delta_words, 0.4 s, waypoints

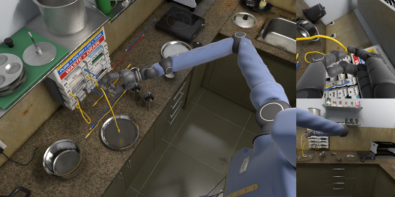R -235 1083 795, -95 11 -29, -23 -88 41, 0, tips 0 -8 170, 15 13 177, -15 -25 119. Base. Camera 1502, 0 83 55, 100 0 0

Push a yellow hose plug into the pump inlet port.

R right 0 tipaway 0t500515490i500478490m500500500 B500500500
